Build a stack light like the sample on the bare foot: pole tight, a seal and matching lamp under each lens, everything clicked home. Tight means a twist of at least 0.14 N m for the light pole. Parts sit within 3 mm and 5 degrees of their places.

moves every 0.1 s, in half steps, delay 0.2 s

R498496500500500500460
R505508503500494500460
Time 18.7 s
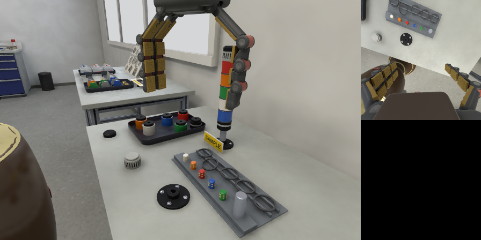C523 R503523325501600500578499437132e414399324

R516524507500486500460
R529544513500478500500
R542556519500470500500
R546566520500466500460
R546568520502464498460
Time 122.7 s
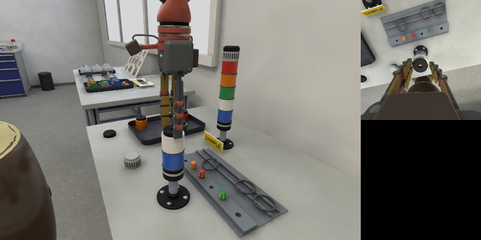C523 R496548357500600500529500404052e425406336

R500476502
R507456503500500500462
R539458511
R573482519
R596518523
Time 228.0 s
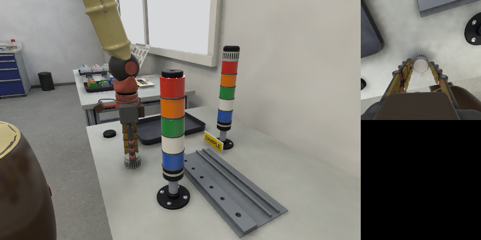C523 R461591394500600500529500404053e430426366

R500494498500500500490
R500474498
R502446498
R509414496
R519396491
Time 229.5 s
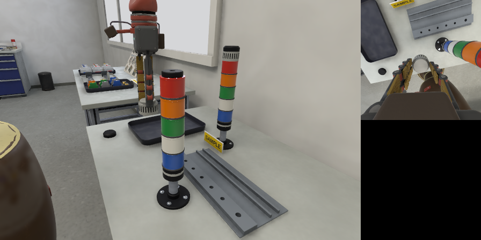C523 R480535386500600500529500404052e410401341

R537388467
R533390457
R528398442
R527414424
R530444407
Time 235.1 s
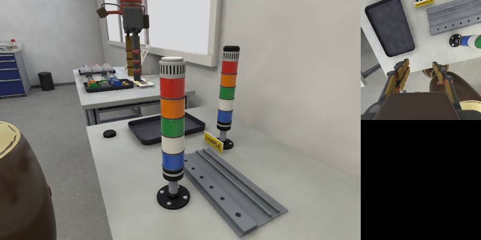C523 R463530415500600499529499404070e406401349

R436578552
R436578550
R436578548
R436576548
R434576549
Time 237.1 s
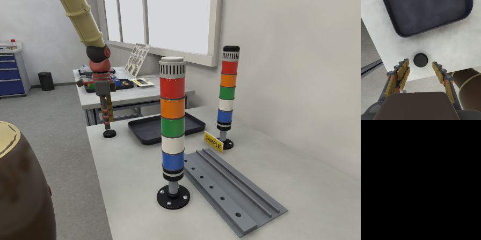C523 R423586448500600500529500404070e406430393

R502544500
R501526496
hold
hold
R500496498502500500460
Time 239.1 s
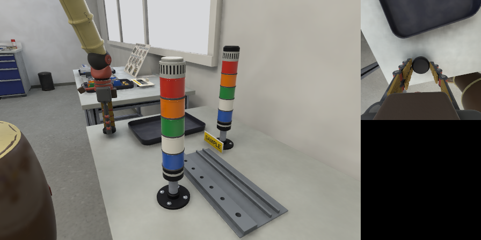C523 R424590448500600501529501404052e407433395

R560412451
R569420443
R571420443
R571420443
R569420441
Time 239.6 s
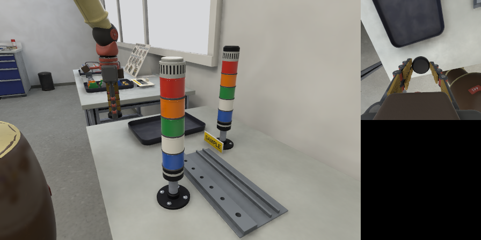C523 R439566436500600501529501404052e409416375

R569422441
R570422439
R568422437
R568418437498500500500
R563420434
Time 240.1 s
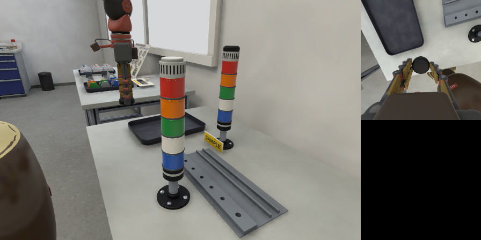C523 R456547421500600501529501404052e410407359

R563420434
R559422431
R558420429
R554420425
R551420422
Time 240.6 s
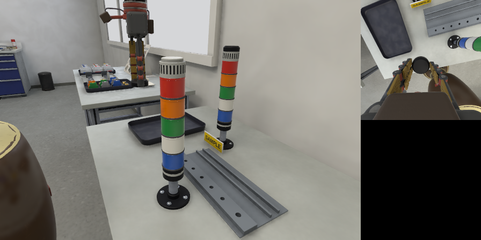C523 R471528405500600501529501404052e407401345

R547420420
R544422417
R542424415
R543430413
R547436408
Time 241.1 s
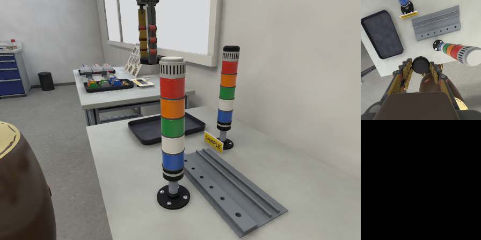C523 R482509385500600501529501404052e401397335

R548444406
R549462402
R546482406
R534510431
R517530460
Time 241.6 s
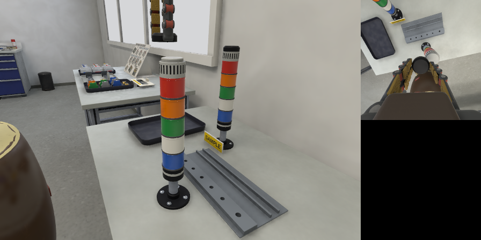C523 R494498362499600501529501404052e401395330

R505528485
hold
hold
R496496499
hold
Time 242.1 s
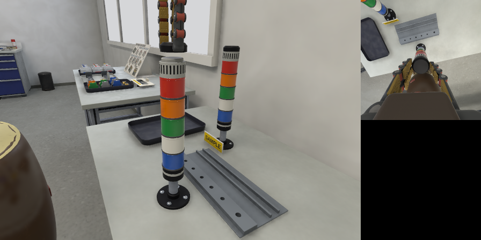C523 R497503357500600499529500404052e403396330

hold
hold
hold
R496498501
hold
hold
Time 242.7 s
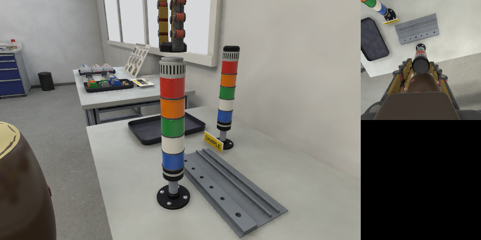C523 R496503357500600500529500404052e403396330

R498496498
hold
R498502498
R496514499
R496524499
R496524499
R498522498
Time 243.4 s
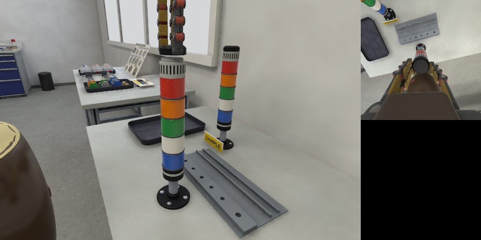C523 R496505357500600500529500404052e403396330

R498522498
R496524499
hold
hold
hold
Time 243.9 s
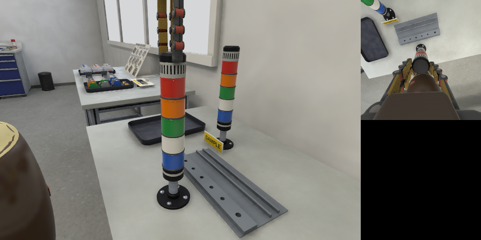C523 R496508357501600500529500404052e405397330

hold
hold
R498506498
R498496498
R498492498
hold
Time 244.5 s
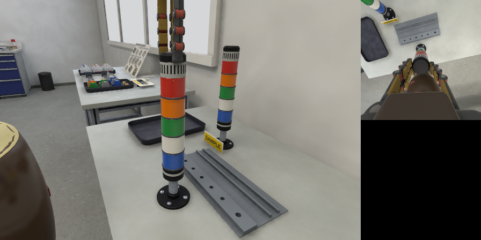C523 R496508358500600500530500404052e405397330

R496492499500500500500
hold
R498492498
hold
hold
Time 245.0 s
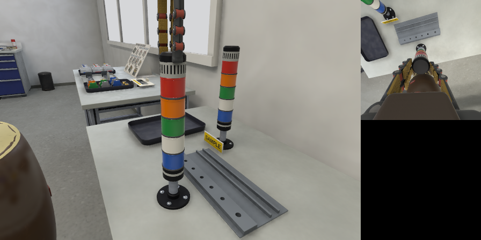C523 R496508357500600500530500405052e404397330

R498492498500500500510
hold
hold
hold
hold
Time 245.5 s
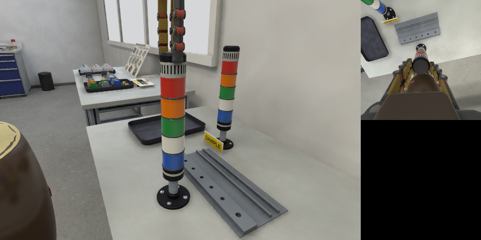C523 R496508357500600500530500405052e405397330

R496500501
R496488501
R498466500
R500438490
R505420473
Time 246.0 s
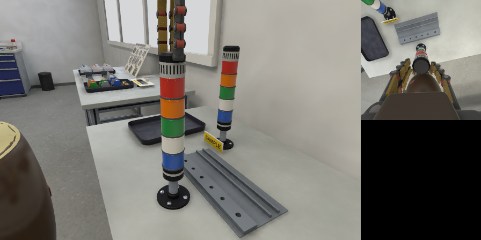C523 R496505358500600500530500405062e404396330

R513426447500500500518
R524450420
R531476401
R533488392
R532492393
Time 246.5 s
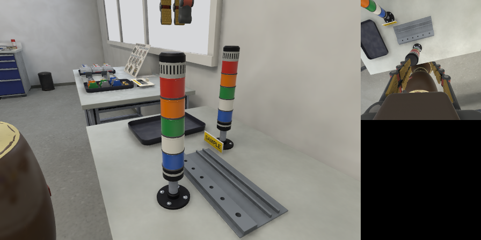C523 R500491346500600500530501405062e401395328

R530492395
R524492408
R519494427
R510496455
R502498479
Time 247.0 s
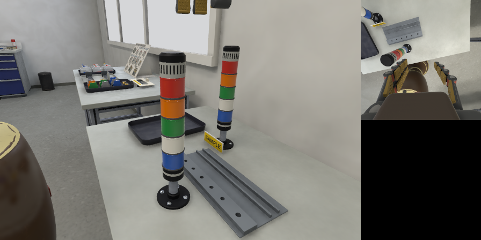C523 R508489319499600501530501405080e407396323

R497498496
hold
hold
hold
hold
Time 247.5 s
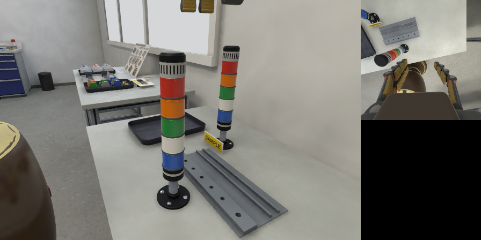C523 R509489317500600500530500405080e408396323

hold
hold
hold
hold
hold
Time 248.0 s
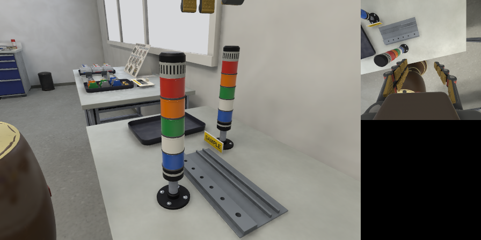C523 R509489317500600500530500405080e408396323

hold
hold
hold
hold
hold
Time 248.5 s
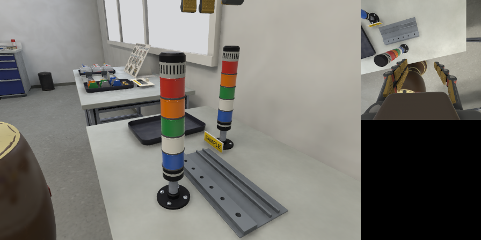C523 R509489317500600500530500405080e408396323

done
